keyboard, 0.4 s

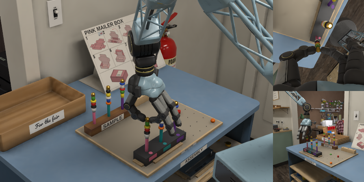R 45 749 1146, 7 100 -3, 90 -8 -42, 11, tips 0 -19 158, 30 95 176, 0 16 161, -30 96 176. Camera 919, 1 49 87, 100 -1 0

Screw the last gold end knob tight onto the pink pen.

> d1 r8 q24 z7 thumb 0 -5 -1 middle 0 5 -1
